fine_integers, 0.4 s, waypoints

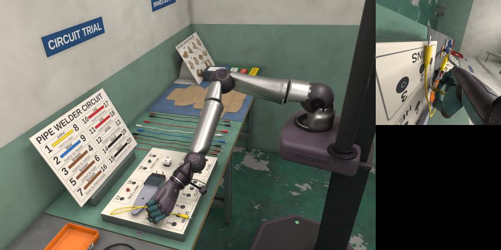R 455 559 844, 73 42 -54, -50 87 0, 0, tips 17 35 106, 19 55 109, 7 45 64, -10 43 57, -22 42 52. Base. Camera -59 1083 1591, 46 -73 -50, -86 -50 -7
45531,55897,84423,-5555,20873,3052,2,1727,3466,10641,1862,5460,10865,680,4476,6358,-986,4293,5724,-2204,4172,5195,0,0,0

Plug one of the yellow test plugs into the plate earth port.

44888,55529,84160,-5574,20895,3049,0,1904,4377,10240,2072,4481,10281,680,4476,6258,-1004,4310,5682,-2204,4172,5095,4,-14,0
